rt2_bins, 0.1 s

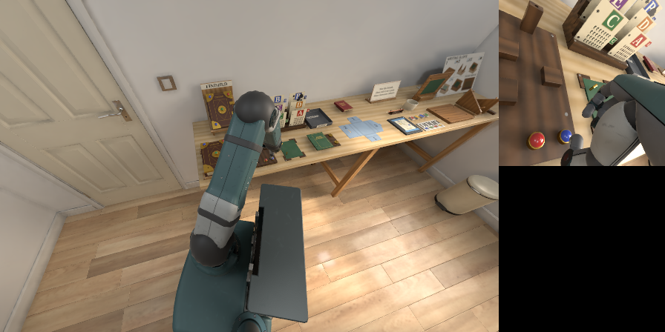R -96 -562 51, 1 0 -100, -30 -95 0, 17, tips 17 25 106, 17 69 108, 6 43 74. Base. Head -82 52. Camera -49 98 774, 9 -61 -79, -99 -14 0

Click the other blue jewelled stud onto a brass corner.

0 128 128 127 128 128 128 209 128 128 128 128 128 128 128 128 128 128 128 128 128 128
